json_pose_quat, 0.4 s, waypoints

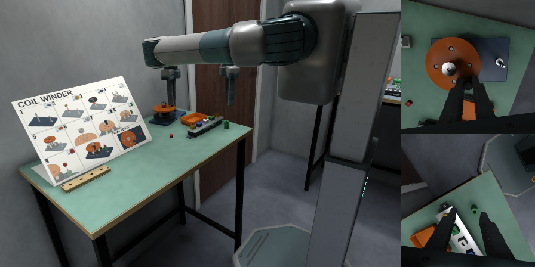R 410 -65 126, 0 0 -100, -75 66 0, 45. L 697 10 93, -2 7 -100, 32 -94 -8, 17. Base. Camera -195 936 514, 55 -71 -43, -80 -60 -3
{"right": {"position": [0.410, -0.065, 0.126], "rotation": [0.001, -0.415, 0.910, 0.001], "gripper": 0.045}, "left": {"position": [0.697, 0.010, 0.093], "rotation": [0.039, -0.986, -0.162, 0.004], "gripper": 0.017}, "base": [0.000, 0.000, 0.000]}

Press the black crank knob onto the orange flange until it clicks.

{"right": {"rotation": [0.001, -0.415, 0.910, 0.000]}, "left": {"position": [0.696, 0.011, 0.082], "gripper": 0.001}}
